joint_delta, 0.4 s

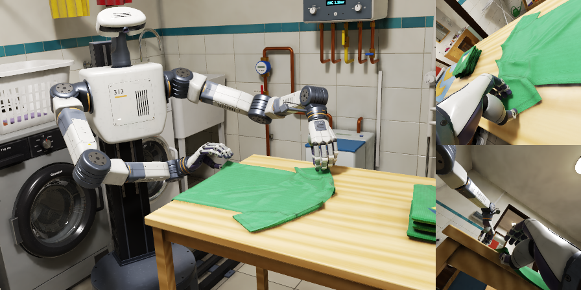R joints 60 3 -113 99 -63 -80 112, 446 212 820, 78 58 -24, 19 15 97, 29, tips 15 24 125, 21 69 125, 4 66 126, -13 69 122, -28 72 109. L joints 59 47 -34 66 70 -74 -23, 679 405 825, 0 1 -100, -89 45 0, 34, tips 15 -23 124, 21 -71 125, 4 -71 125, -13 -71 121, -28 -74 109. Torso joints 541. Base. Camera 1757 -486 1314, -86 43 -28, 47 88 -7

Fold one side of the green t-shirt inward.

R496499498495496500503484t500508500i500492500m500490500r500492500l500491500 L500500500500500500500501t500501499i500500500m500501500r500500500l500500500 B500500500
